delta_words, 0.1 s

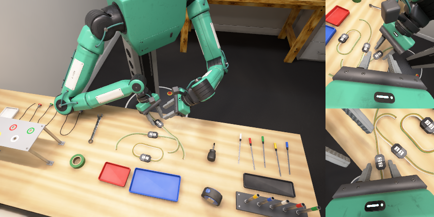R -60 770 495, 36 86 -37, -72 0 -69, 50. L -12 689 483, -71 70 1, 1 -1 100, 50. Camera 798, -3 81 59, 100 4 0

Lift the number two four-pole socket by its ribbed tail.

R down 5 near 1 tipaway 0 close 4 L right 0
